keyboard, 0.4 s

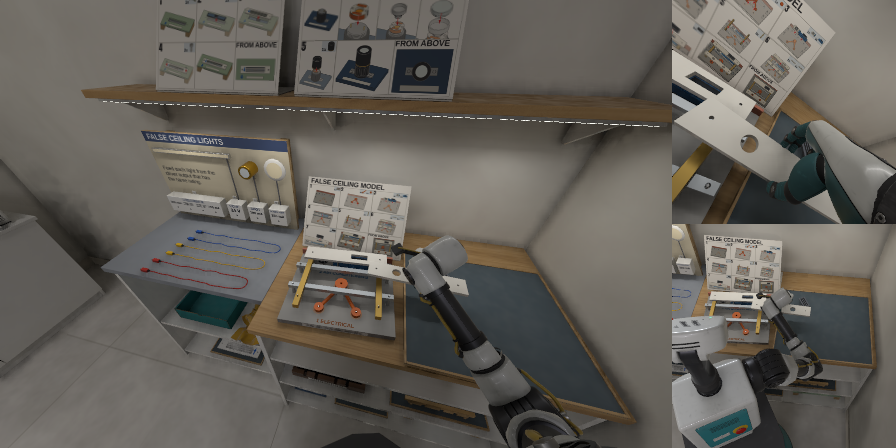R 253 551 468, -2 100 0, 26 1 97, 54, tips 16 16 126, 21 84 126, 3 85 126, -10 40 66, -21 39 60. Base. Camera 1469, 0 60 80, 100 0 0

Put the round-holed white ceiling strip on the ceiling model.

> a6 r4 s3 x15 B -30 62 7.0
